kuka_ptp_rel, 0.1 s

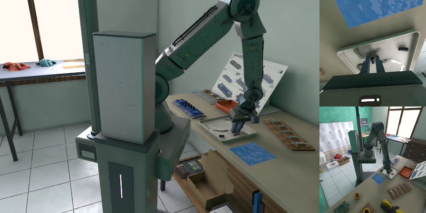R joints 72 39 14 124 24 20 -116, 321 -315 19, 25 16 -96, -54 84 0, 16. Torso joints 505. Base. Camera -671 -270 533, 87 29 -40, 33 -95 2

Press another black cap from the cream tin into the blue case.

PTP_REL {A1 0.04, A2 0.06, A3 0.03, A4 0.02, A5 0.00, A6 -0.09, A7 -0.04}
GRIP(13.9)
